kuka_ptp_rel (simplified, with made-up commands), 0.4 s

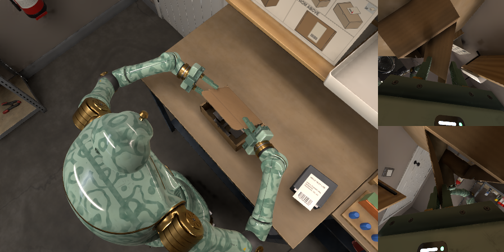R joints 32 34 -25 109 113 -64 102, 493 -72 147, 24 94 -24, -70 0 -71, 8. L joints 33 45 -29 110 118 -59 96, 489 116 136, 26 -92 -31, 69 -5 72, 45. Torso joints 308. Base. Camera 161 -331 1225, 14 34 -93, 76 -64 -12

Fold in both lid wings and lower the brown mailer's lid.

R: PTP_REL {A1 -1.36, A2 -0.05, A3 0.69, A4 0.61, A5 -0.26, A6 0.47, A7 -2.82}
R: GRIP(0.0)
L: PTP_REL {A1 -1.38, A2 5.17, A3 3.52, A4 2.88, A5 4.99, A6 -2.23, A7 -3.69}
L: GRIP(39.4)
